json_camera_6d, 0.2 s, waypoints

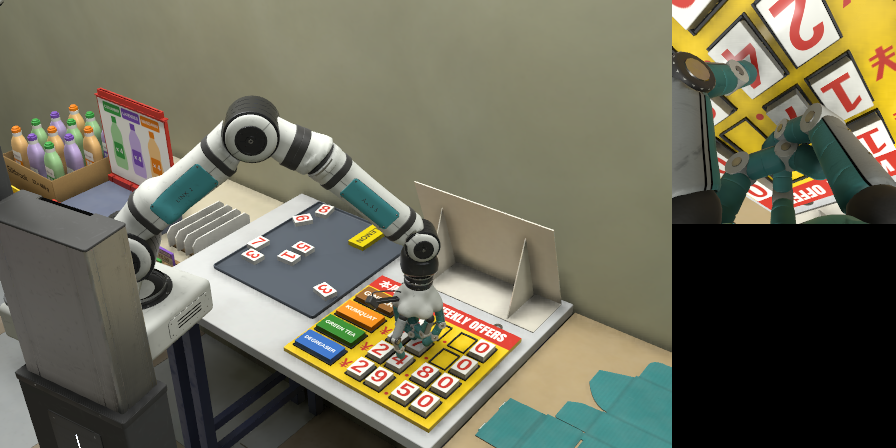R 170 252 1752, 1 87 49, 67 -37 65, 47, tips 0 -49 147, -14 4 117, 16 17 145, -15 17 145, 20 7 91. Base. Camera 1173, -4 -85 -52
{"arm": {"position": [0.170, 0.252, 1.752], "rotation": [-0.747, -0.321, 0.582, 0.665, -0.368, 0.650], "gripper": 0.047, "thumb": [0.000, -0.049, 0.147], "index": [-0.014, 0.004, 0.117], "middle": [0.016, 0.017, 0.145], "ring": [-0.015, 0.017, 0.145], "little": [0.020, 0.007, 0.091]}, "base": [0.000, 0.000, 0.000]}

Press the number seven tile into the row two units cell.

{"arm": {"position": [0.166, 0.268, 1.761], "rotation": [-0.746, -0.326, 0.580, 0.665, -0.355, 0.657], "gripper": 0.055, "thumb": [0.000, -0.049, 0.146], "index": [-0.017, 0.006, 0.113], "middle": [0.015, 0.026, 0.148], "ring": [-0.016, 0.025, 0.148], "little": [0.020, 0.007, 0.093]}, "base": [0.000, 0.000, 0.000]}
